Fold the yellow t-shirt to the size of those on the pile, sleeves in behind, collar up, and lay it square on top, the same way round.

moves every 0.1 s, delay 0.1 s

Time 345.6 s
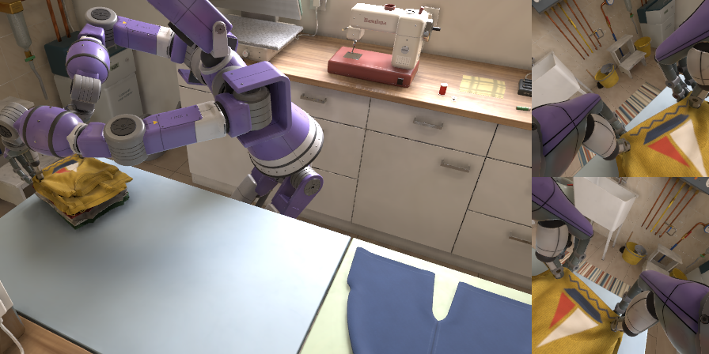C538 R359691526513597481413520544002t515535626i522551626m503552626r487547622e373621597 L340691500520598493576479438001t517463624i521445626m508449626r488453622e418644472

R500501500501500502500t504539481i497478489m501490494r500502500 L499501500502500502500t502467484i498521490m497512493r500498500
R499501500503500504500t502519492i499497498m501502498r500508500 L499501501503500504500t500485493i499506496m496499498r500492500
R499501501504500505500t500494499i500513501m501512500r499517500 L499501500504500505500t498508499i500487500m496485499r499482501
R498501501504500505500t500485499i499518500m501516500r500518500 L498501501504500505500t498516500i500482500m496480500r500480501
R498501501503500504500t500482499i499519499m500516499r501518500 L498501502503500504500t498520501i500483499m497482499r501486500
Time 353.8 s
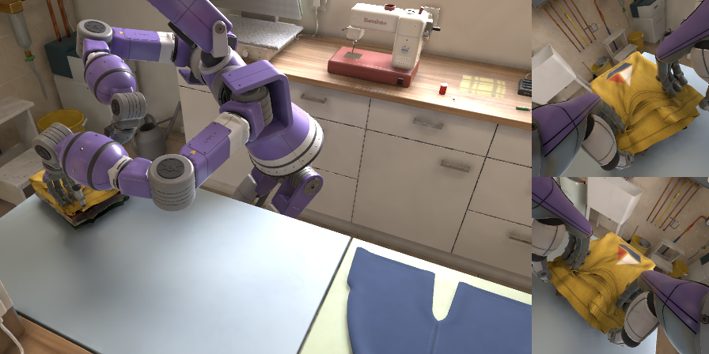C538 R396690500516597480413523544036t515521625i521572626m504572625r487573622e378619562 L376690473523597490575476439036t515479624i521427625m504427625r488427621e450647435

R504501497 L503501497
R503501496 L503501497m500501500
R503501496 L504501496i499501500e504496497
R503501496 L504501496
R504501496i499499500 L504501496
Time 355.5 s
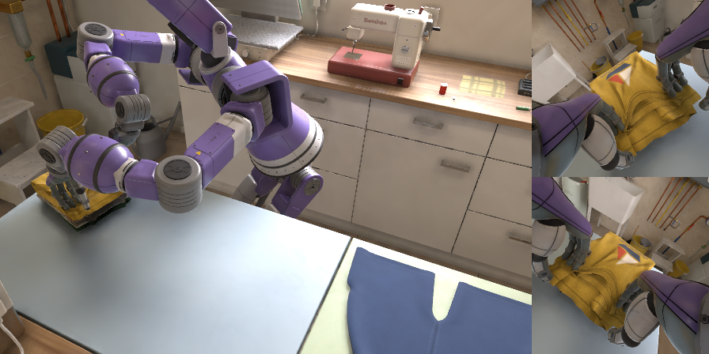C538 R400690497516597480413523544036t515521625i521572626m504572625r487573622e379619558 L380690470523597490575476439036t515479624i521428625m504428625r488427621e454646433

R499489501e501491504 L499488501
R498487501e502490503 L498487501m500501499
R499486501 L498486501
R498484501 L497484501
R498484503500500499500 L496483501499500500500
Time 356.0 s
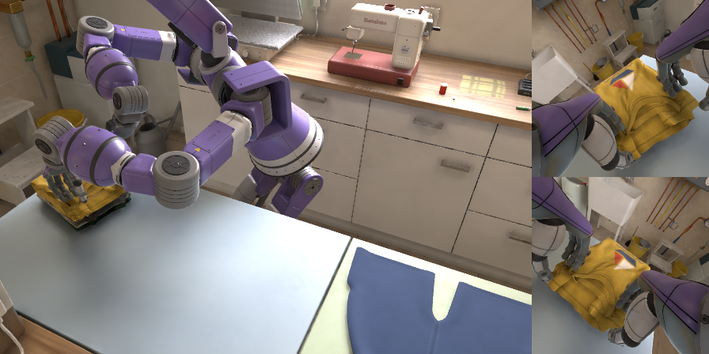C538 R399683497516597480413523544036t515521625i521572626m504572625r487573622e380615560 L379684471523597490575476439036t515479624i521428626m504428625r488427621e452643434

R497482505499500499500 L495482501499500499500
R497481506499500499500 L494481501
R497482507499500498500 L493482501499500499500
R497482507499500498500 L492482501498500498500
R497483507499500498500 L492483501
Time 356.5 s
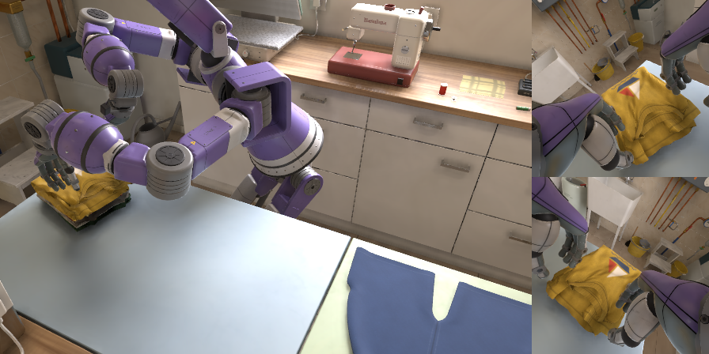C538 R398674500518596478414526544036t515521625i521572626m504572625r487573622e379610565 L376674471524596489575474439036t515479624i521428626m504428625r488427621e448639436

R497484506 L492484501499500499500
R498487505499499499500 L494487500499500499500
R499493503 L497493500
hold
R500500500
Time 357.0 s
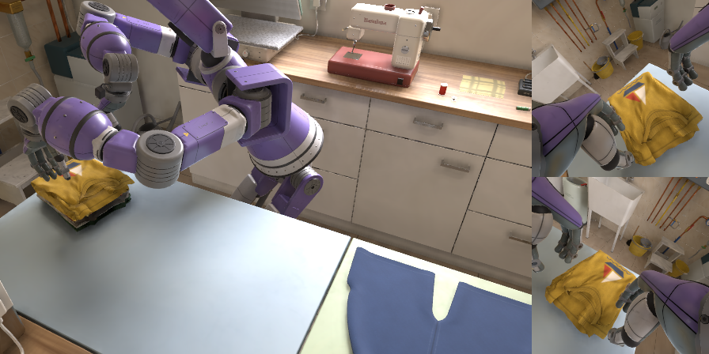C538 R397667502520595477414528543036t515521625i521572626m504572625r487573622e379608570 L373667471527595487574471440036t515479624i521428626m504428625r488427621e443634439

hold
R500500500500501500500t500498500i500502500m500502500r500502500 L499500500t500502500i500497500m500497501r500498500
R500502504501502500500t500492500i500508500m500507500r500507500 L495502499500500501500t500508500i500492500m500491501r500492500
R499505509502502501500t500487500i500513500m500513500r500512500 L490504498501499502500t500513500i500487500m500487500r500488500
R499506511503503501500 L488506497501499503500
R499507512504504501500m500506500 L487507496501499503500
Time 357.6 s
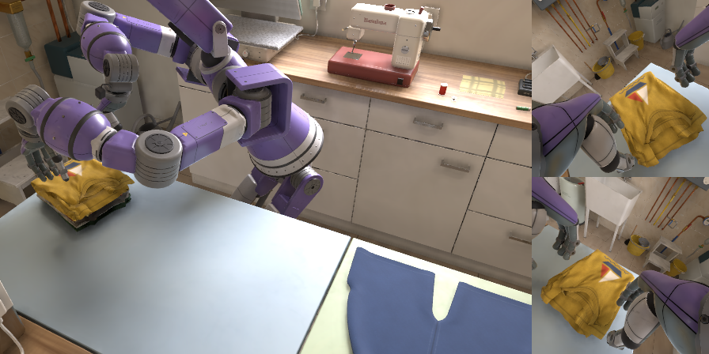C538 R397668504519596478415527545050t515515625i521579626m504579625r487580622e379608571 L371668471525596488575472440051t515486625i521420626m504420626r488420621e443635440

R500508513504504502500 L486508496501499503500r500498500
R499508513504504502500r500501500e501497501 L486509496502499504500e498502501
R499509512504504502500 L487510497502499504500e499504501
R500510511504504503500 L487510496502499504500e497506502
R500512510504505503500e503495496 L488511497502499504500
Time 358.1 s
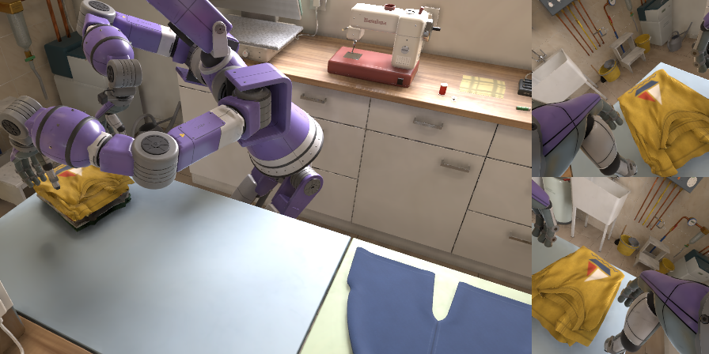C538 R396672511515597483418522552062t515508625i521585626m504585625r487586622e379608572 L364672469520598491578479441062t515492624i521415626m504415625r487414621e441637441

R500512509505505503500e507490492 L490512496502499505500
R501513507505505503500e506493490 L493514496502499505500
R502514504504505504500 L496515496503498505500
R502516502504506505500 L497515497504498506500
R502517501505506505500 L499517497504498506500
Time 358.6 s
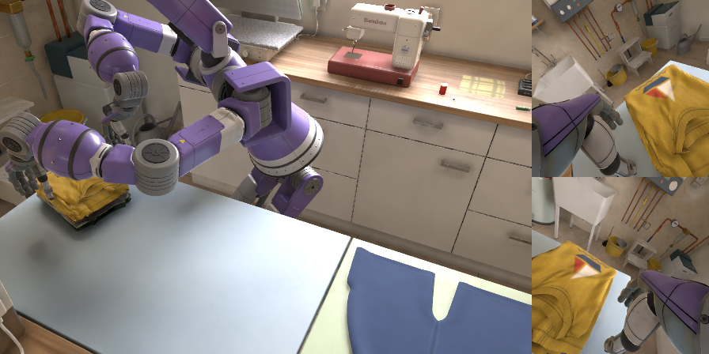C538 R396679515508599489422513561062t515508625i521585626m504585625r487586622e381605567 L359679467512599495580487442063t515492624i521415626m504415625r487414621e441642441

R502518500505506506500 L500519496504498506500
R502519500505505506500 L501520497504498506500
R502519500504504504500 L501520498503499504500
R501518500502503502500 L500518500502499503500
R500519500 L500518500
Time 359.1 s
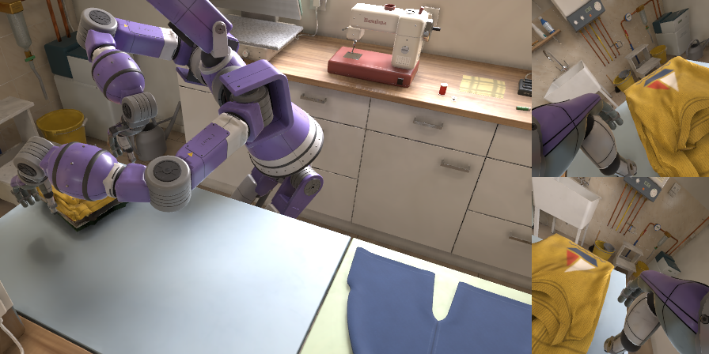C538 R397688516498600498427500569062t515508625i521585626m504585625r487586622e383610557 L358689466502600502583499444063t515492624i521415626m504415625r487414621e447650437

R500518499 L500518501
R500514499 L500514501
R499509498 L501510502
R497505497 L502505503
R495502495 L504502504
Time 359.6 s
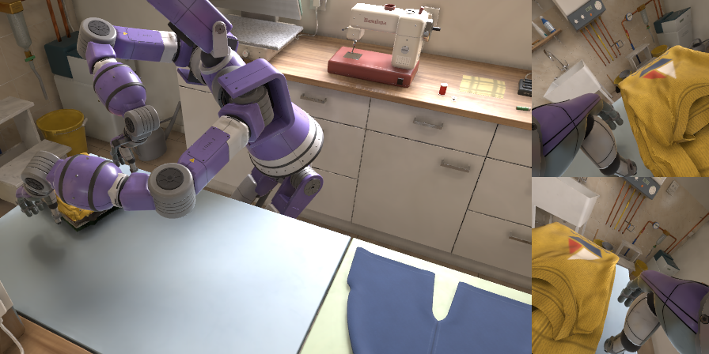C538 R397696515497600498428499570062t515508625i521585626m504585625r487586622e383615554 L358696467501600503583501444063t515492624i521415626m504415625r487414621e449654437

R494499493 L505499505
R494499491 L505499507
R494498492 L504498506
R496497494 L503498504e502496498
R497495496 L502495502
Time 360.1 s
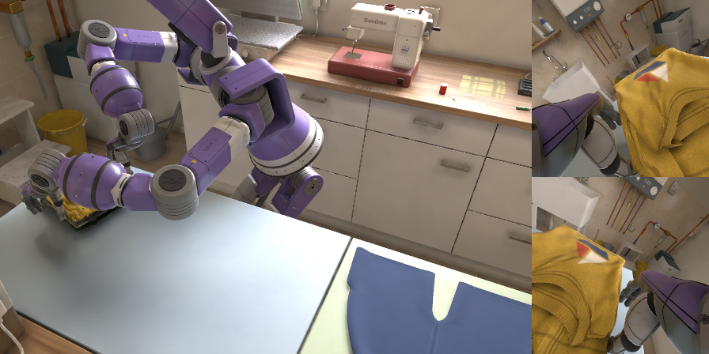C538 R394696512497600498428499570062t515508625i521585626m504585625r487586622e383616553 L360696469501600503583501444063t515492624i521415626m504415625r487414621e450654437

R498494498 L502493502
R498494498 L502493502
R498495498 L501495502
R498497498 L501497502
R498498497 L502499503
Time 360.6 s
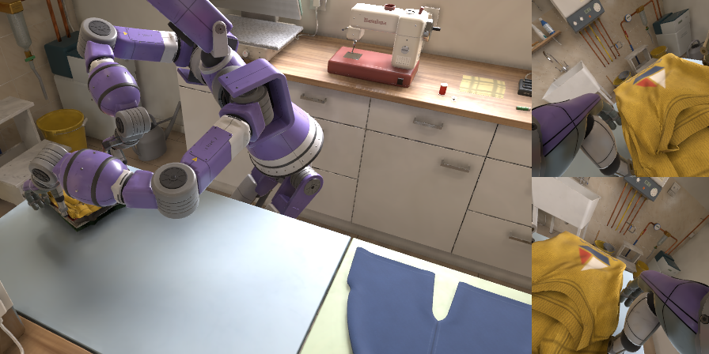C538 R393694510497600498428499570062t514508625i521585626m504585625r487586622e383615553 L361694470501600503583501444063t515492624i521415626m504415625r487414621e451652436

R498499497 L502500503
R499500497 L502500502
R498500497 L502500502
R498500497 L502500503
R498500498 L502500503
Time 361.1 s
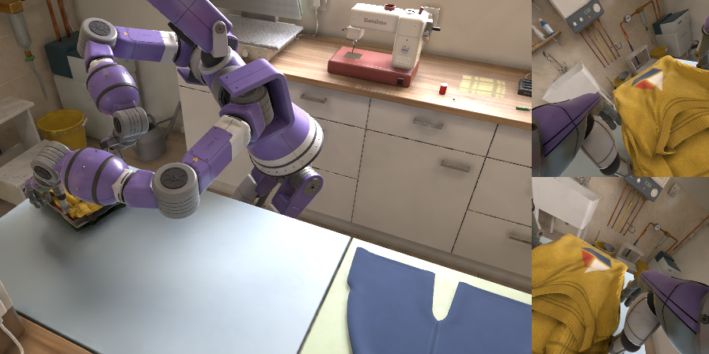C538 R392693509497600498428499570062t514508625i521585626m504585625r487586622e383615552 L362693472501600503583501444063t515492624i521415626m504415625r487414621e451652435

R498500498 L502500502
hold
Ri501500499
hold
Ri501501499
Ri500501500
hold
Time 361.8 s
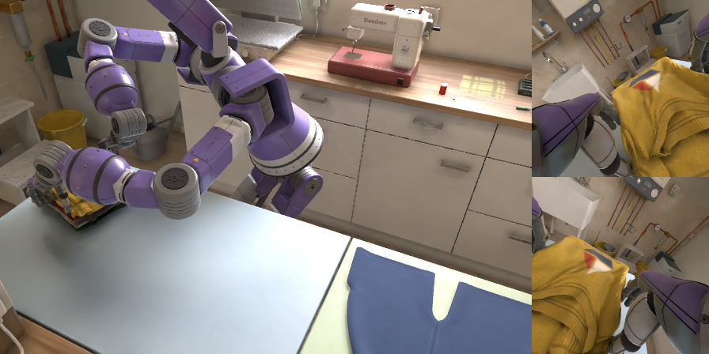C538 R391693508497600498428499570063t514508625i521586625m504585625r487586622e383615552 L363693473501600503583501444063t515492624i521415626m504415625r487414621e452653435

R501500501 L499500499
R502501503 L498500497
R504501505 L496500495
R505500507 L495500494
R506500507 L495500494
R506500507e500495503 L495500494
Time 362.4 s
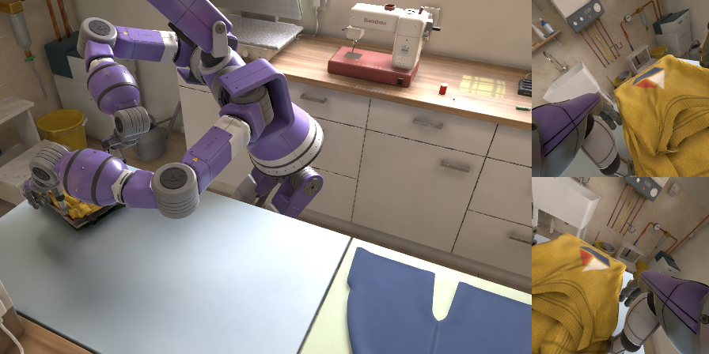C538 R393693510497600498428499570063t515508625i521586625m504585625r487586622e383615553 L361693470501600503583501444063t515492624i521415626m504415625r487414621e451653436

R505500507 L495500494
R505500507 L495500494
R504497505 L496497494
R504492505 L496492494
R503486504 L497487496
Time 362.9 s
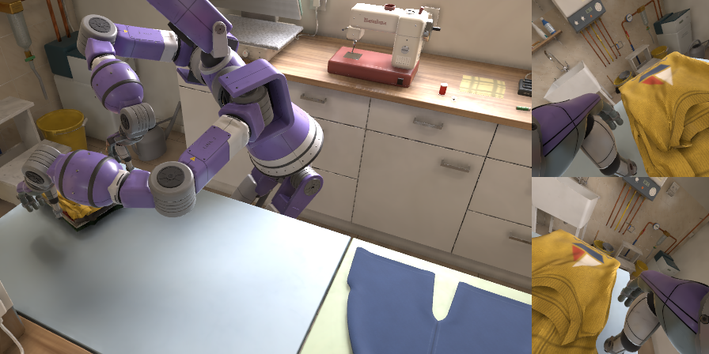C538 R395693514497600498428499570063t515508625i521586625m504585625r487586622e383613554 L359693467501600503583501444063t515492624i521415626m504415625r487414621e449652437

R503482504 L497482497
R502480502500499500500 L499479498500500499500
R502480499499498499500 L501479498499501498500
R503481497498497497500 L504480499498501497500e497484500
R504480495496495496500 L507480498497501496500
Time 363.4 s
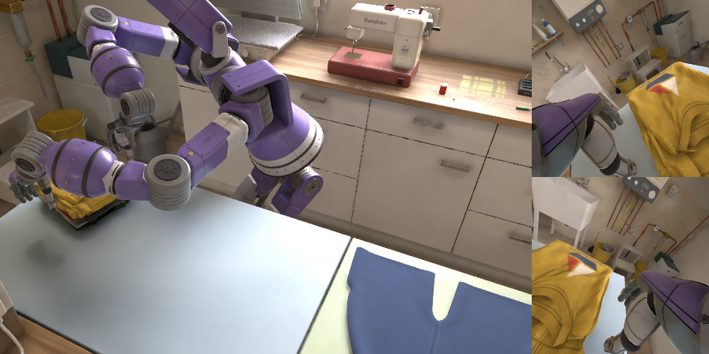C538 R397683514498600497427501568063t515508625i521586625m504585625r487586622e384608558 L358683466503600502583499444063t515492624i521415626m504415625r487414621e447648437

R505480494495493495500 L509479497496502494500
R505480492494492494500 L510481498495503493500
R505481491494492493500 L510481498494502492500
R505482491493492493500 L511482498494502492500
R504483491493492493500 L511483499495502493500
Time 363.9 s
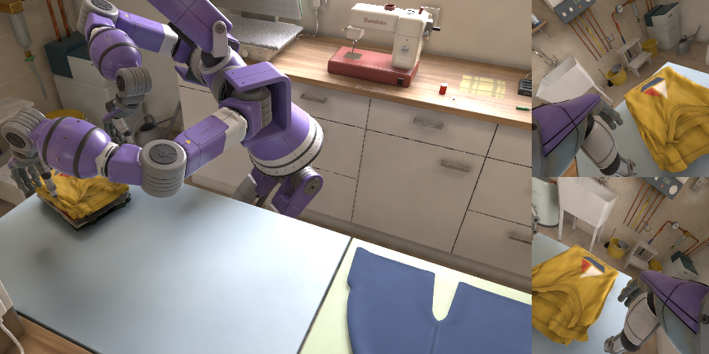C538 R400672510509599487419515557063t515508625i521586625m504585625r487586622e383604564 L364672464514599493580485442063t515492624i521415626m504415625r487414621e445639438

R504485491494493494500 L511485499495502493500
R503489493496495496500 L508488499496502494500
R501494496498497498500
hold
R500500500 L500500500
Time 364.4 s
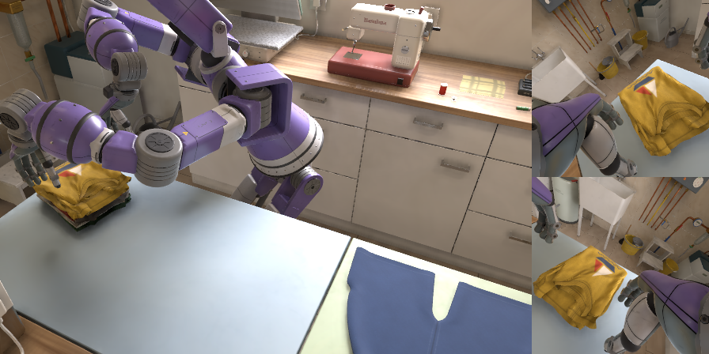C538 R401666507518596481416525548063t515508625i521586625m504585625r487586622e382603569 L368666464523597487576474440063t515492624i521415626m504415625r487414621e443634440

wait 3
Re498504500
Re495512498
Rt500499500i500501500m500502500r500502500e493517497 Lt500501500i500499500m500499500r500498500
R502498499t500493500i500507500m500507500r500507500 L501497498t500507500i500493500m500493500r500493500
R505494499t500488500i500512500m500513500r500512500 L502494496t500512500i500488500m500487500r500488500
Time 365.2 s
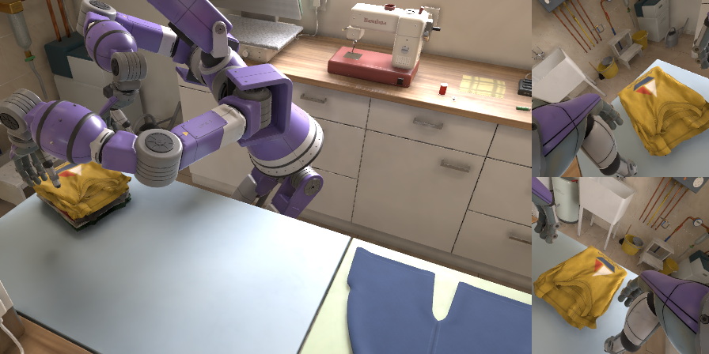C538 R401666507518596481416525548063t515508625i521586625m504586625r487586622e380607569 L368666464523596487576474440063t515492624i521414626m504414625r487414621e443634440

R508490499t500484499i500515500m500516500r500513500e507486499 L503490493t500516499i500485499m500484500r500484500
R509488499t501486498m500514500r500512500e509482499 L503488491t500514498i500489499m500486500r500490500
R510486499i500505500r500508500e508485499 L504485490i500493499r500493500
R511485499i500504499r500506499 L504484490i500496499r500495500
R512484499 L504484489
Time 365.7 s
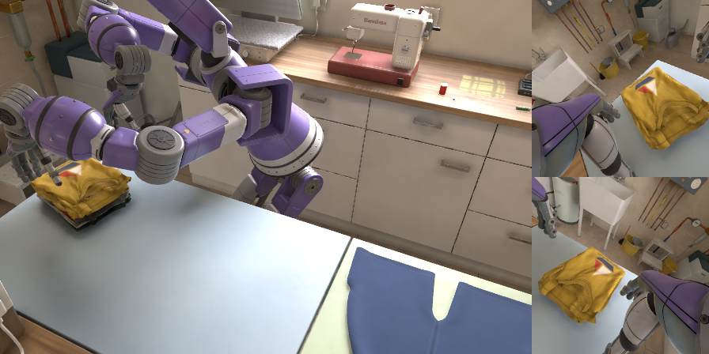C538 R405661506518596481416525548096t515489623i521603625m504605626r487604622e383602568 L370661460522597487576474440096t515511623i521396625m504395625r487397622e444631439

R512483498 L504484489
R512483498 L504484489
R512484498 L505484489
R511485499 L504484489e503489499
R510486499e505495496 L504486490
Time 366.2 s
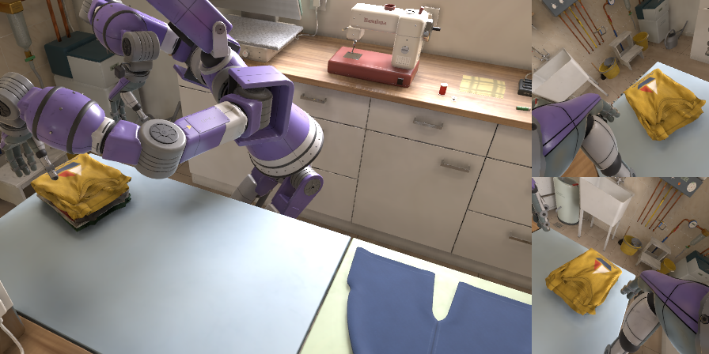C538 R412653505518597481416525548096t515488623i521606624m504606626r487607621e386597565 L372653454522597487576474440096t515512623i521394624m504394625r487393622e445628439

R509488499e502501494 L503488492
R507490499e500505494 L503491493
R505493499e500503495 L502492495
hold
hold
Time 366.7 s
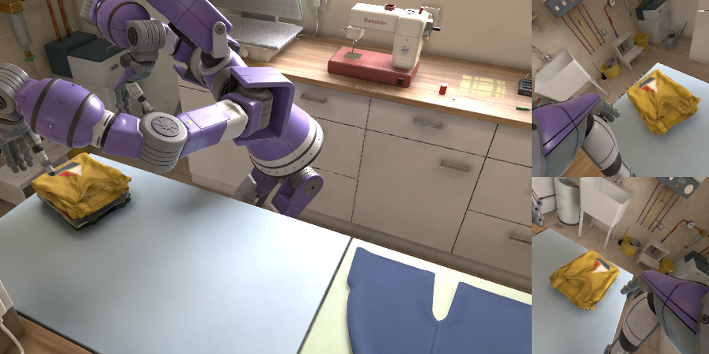C538 R416647505518596481416525548096t515488623i521606624m504606626r487607621e388597563 L374647450523597487576474440096t515512623i521394624m504394625r487393622e446624439

hold
hold
hold
hold
hold
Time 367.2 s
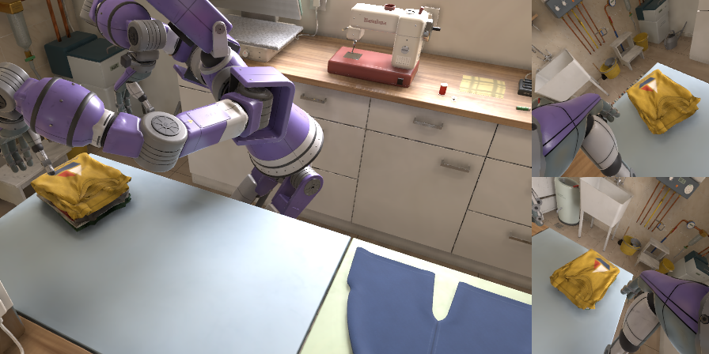C538 R416647505518596481416525548096t515488623i521606624m504606626r487607621e388597563 L374647450523596487576474440096t515512623i521394624m504394625r487393622e446624439

hold
hold
hold
hold
hold
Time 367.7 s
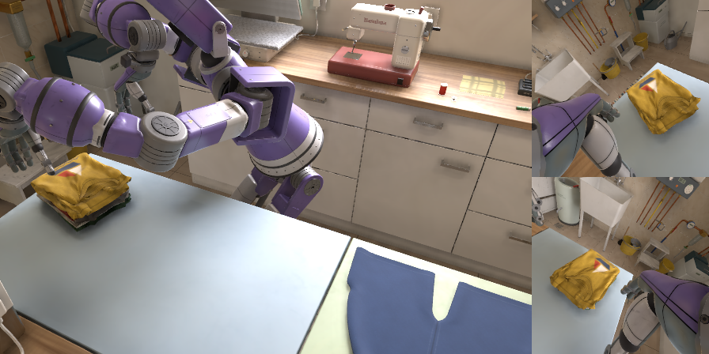C538 R416647505518596481416525548096t515488623i521606624m504606626r487607621e388597563 L374647450523596487576474440096t515512623i521394624m504394625r487393622e446624439

done
